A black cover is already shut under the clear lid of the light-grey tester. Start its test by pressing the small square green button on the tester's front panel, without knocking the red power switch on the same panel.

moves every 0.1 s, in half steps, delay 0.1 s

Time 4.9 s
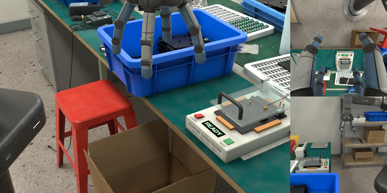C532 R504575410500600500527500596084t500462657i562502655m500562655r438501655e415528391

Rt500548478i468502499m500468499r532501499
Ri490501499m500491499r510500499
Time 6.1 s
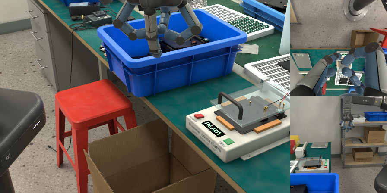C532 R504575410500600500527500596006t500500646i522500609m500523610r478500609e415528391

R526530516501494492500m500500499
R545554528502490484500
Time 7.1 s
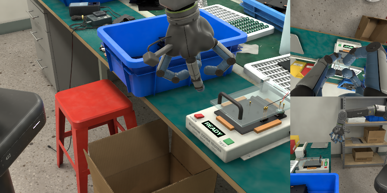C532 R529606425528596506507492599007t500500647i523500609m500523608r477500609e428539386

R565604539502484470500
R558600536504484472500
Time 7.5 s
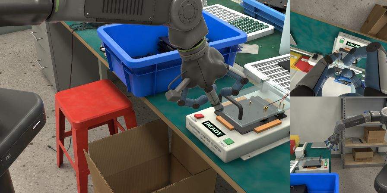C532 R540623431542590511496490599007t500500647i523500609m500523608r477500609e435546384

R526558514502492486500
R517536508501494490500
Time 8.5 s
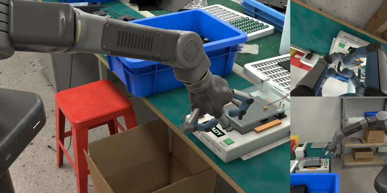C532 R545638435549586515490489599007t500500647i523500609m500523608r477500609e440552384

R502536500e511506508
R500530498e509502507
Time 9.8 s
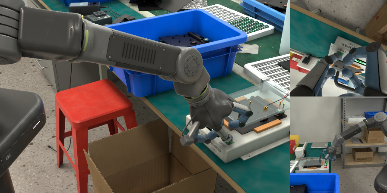C532 R546644435549586515490489599006t500501646i523500609m500523608r477500609e442553385

R476404487t500499500
R461398478t500502499
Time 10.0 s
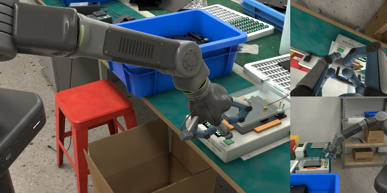C532 R544637434549586515490489599009t500498648i523500609m500523608r477500609e437549383

R451402473
R449424473
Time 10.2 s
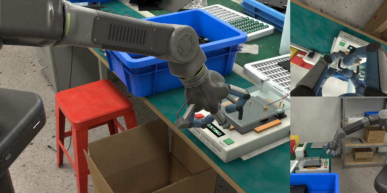C532 R542630432549586515490489599009t500498648i523500609m500523608r477500609e434547382

R457446476
R472470484
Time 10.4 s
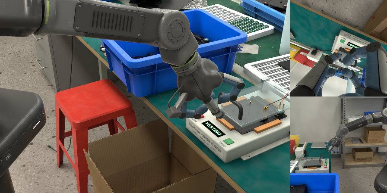C532 R536621429549586514490489599007t500500647i523500609m500523608r477500609e425542380

hold
hold
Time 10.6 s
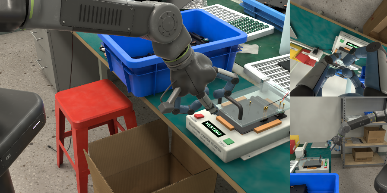C532 R534619428549586514490489599007t500500647i523500609m500523608r477500609e424542380

hold
hold
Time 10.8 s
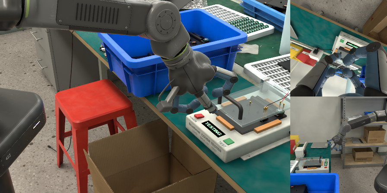C532 R534618428549586515490489599007t500500647i523500609m500523608r477500609e423542379

Rt500496501i501500503m500501504r499500503
Rt500475508i509500521m500510522r490500521
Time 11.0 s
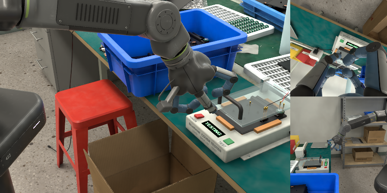C532 R534618428549586515490489599007t500500647i523500609m500523608r477500609e423542379

Rt500450509i533500537m500533537r466500537
Rt500432502i550500534m500550534r449500534
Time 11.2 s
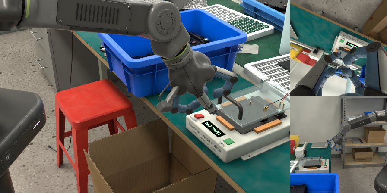C532 R534618428549586515490489599014t500494649i524500614m500524614r476500614e423542379

Rt500442495i553500518m500553518r446500518
Rt500462491r465500503
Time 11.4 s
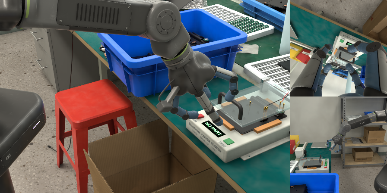C532 R534618428549586515490489599079t500455656i550500644m500550643r450500644e423542379

Rt500480493i518500498m500518498r483500498
hold
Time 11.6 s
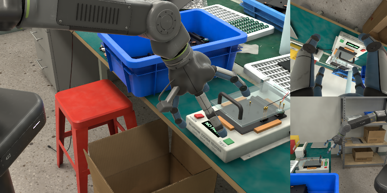C532 R534618428549586515490489599141t500423650i580500648m500580648r419500648e423542379

hold
hold
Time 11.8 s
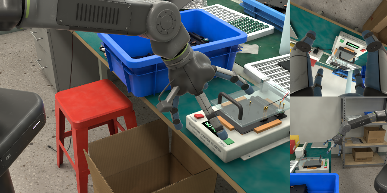C532 R534618428549586515490489599150t500415647i586500647m500586647r415500647e423542379

hold
hold
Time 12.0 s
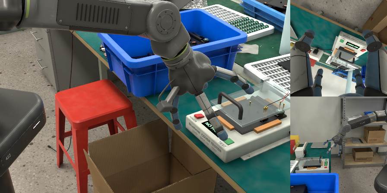C532 R534618428549586515490489599150t500414647i586500646m500586646r415500646e423542379

hold
hold
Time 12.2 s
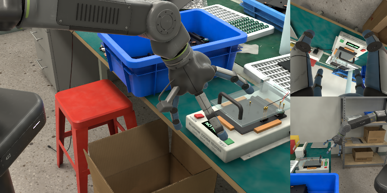C532 R534618428549586515490489599150t500414646i586500646m500586646r415500646e423542379

hold
hold
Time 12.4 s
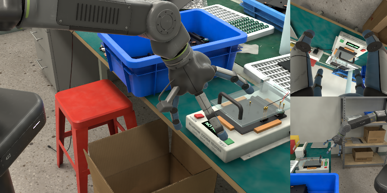C532 R534618428549586515490489599150t500414646i586500646m500586646r415500646e423542379

hold
hold
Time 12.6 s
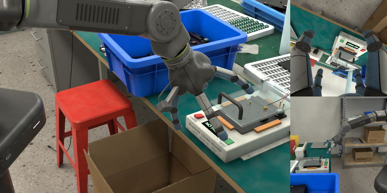C532 R534618428549586515490489599150t500414646i586500646m500586646r415500646e423542379

hold
hold
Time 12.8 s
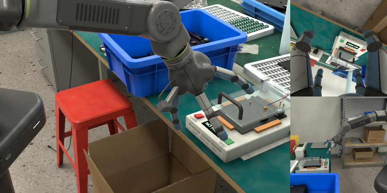C532 R534618428549586515490489599150t500414646i586500646m500586646r415500646e423542379

done
